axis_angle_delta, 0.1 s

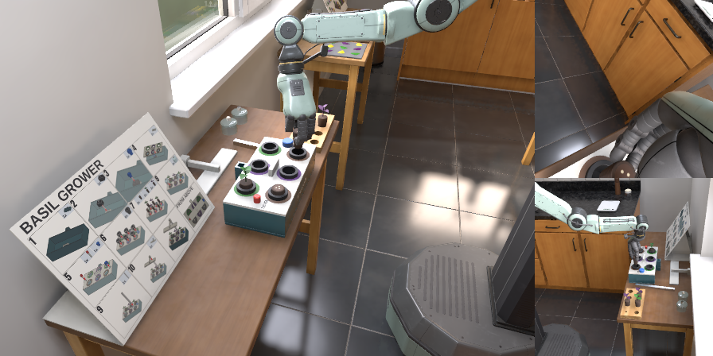R 647 225 154, 12 -21 -97, -49 84 -24, 25, tips 19 32 149, 31 75 150, 9 78 149, -13 52 68. Base. Camera 415 1174 730, 26 -76 -60, -95 -32 -1

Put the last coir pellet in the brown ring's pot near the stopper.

position: 0.0 -0.1 -0.2; rotation: 0.89 -0.43 0.15 0.4; gripper: 1.1; thumb: 0.1 1.0 -0.2; index: -0.1 -0.7 -0.2; middle: 0.0 -0.4 -0.1; ring: 0.0 0.0 0.0
base: 0.0 0.0 0.0
